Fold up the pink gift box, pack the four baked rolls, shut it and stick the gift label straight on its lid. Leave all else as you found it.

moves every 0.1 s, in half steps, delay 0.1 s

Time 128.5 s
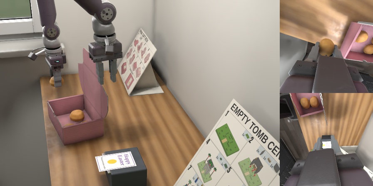C528 R472641537501600501591498541031e420540516 L413681616500600501543501410046e398556609

L533504383
L533504384
L531504390
L524504413
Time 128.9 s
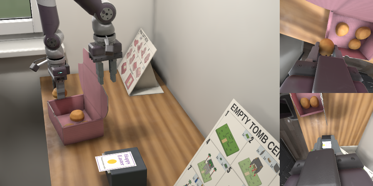C528 R472641537502600501591498541031e420540516 L421682589500600501543501410046e403557590

L515502442
L507500471496500499500
hold
hold
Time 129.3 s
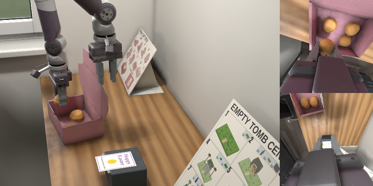C528 R472641536501600501591498541031e420540516 L424683579500600500543500410046e404558580

hold
hold
hold
L498512499
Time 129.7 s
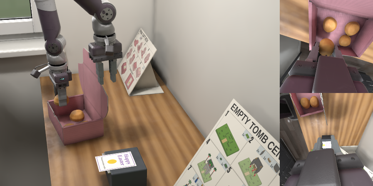C528 R472641536501600501591498541031e420540516 L424683579500600500543500410046e404558580

L499530498
L499556498
L501572498
L498572499
